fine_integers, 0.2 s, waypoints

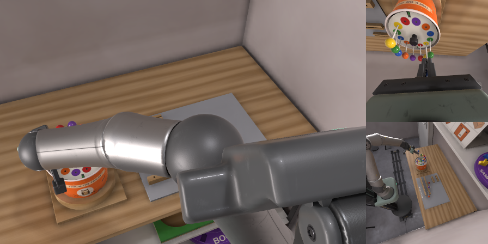R 514 342 244, 69 -3 -72, -8 99 -12, 3. Camera -118 286 944, 61 -28 -74, -39 -92 3
51375,34167,24385,-1495,23790,-1046,260

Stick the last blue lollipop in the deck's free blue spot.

51328,34692,21064,-342,23324,-88,48
